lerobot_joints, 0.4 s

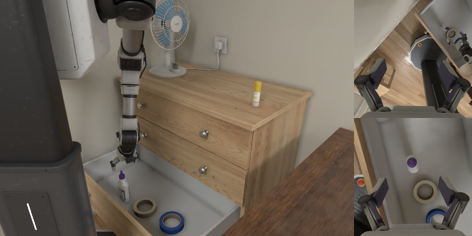R joints 58 -13 76 -6 44 -20, 378 -83 551, 38 26 -89, 56 -83 0, 93. L joints 144 0 126 0 -18 0, 447 249 1049, 0 0 -100, 0 -100 0, 96. Torso joints 759. Camera -649 -374 1274, 90 4 -43, 3 -100 -2
{"right_j1.pos": 57.9, "right_j2.pos": -13.1, "right_j3.pos": 76.5, "right_j4.pos": -5.7, "right_j5.pos": 43.6, "right_j6.pos": -19.5, "right_grip.pos": 96, "left_j1.pos": 143.8, "left_j2.pos": -0.1, "left_j3.pos": 125.7, "left_j4.pos": 0.0, "left_j5.pos": -18.0, "left_j6.pos": 0.0, "left_grip.pos": 100, "t1.pos": 759.0}

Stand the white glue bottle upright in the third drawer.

{"right_j1.pos": 63.3, "right_j2.pos": -13.4, "right_j3.pos": 89.6, "right_j4.pos": -6.0, "right_j5.pos": 51.7, "right_j6.pos": -18.4, "right_grip.pos": 100, "left_j1.pos": 143.8, "left_j2.pos": -0.1, "left_j3.pos": 125.7, "left_j4.pos": 0.0, "left_j5.pos": -18.0, "left_j6.pos": 0.0, "left_grip.pos": 100, "t1.pos": 758.9}
